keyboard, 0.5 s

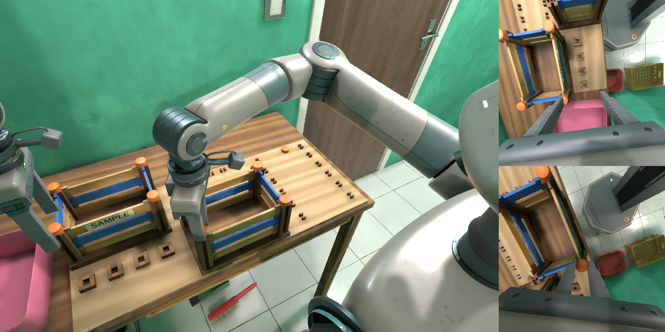R -102 532 370, 1 100 1, -5 1 -100, 27. L -388 475 337, 0 100 0, 46 0 -89, 90. Camera 713, 1 68 73, 100 -1 0

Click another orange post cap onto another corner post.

R> d1 f3 w1 x10
